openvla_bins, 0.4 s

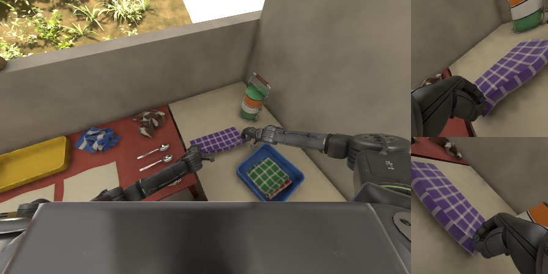R 227 14 787, 0 50 86, -47 -76 44, 0, tips 14 37 102, 19 47 105, 5 44 104, -8 36 47, -18 35 43. L -31 96 741, 17 46 87, 21 85 -49, 0, tips 15 -37 102, 20 -48 105, 6 -47 104, -9 -36 47, -18 -35 43. Base. Head 0 60. Camera 1536, 0 -50 -87

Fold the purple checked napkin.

130 137 134 128 132 134 0 128 128 128 128 128 128 128 128 128 128 128 128 128 128 128 130 136 133 128 126 128 0 128 128 128 128 128 128 128 128 128 128 128 128 128 128 128 128 128 128 128 128
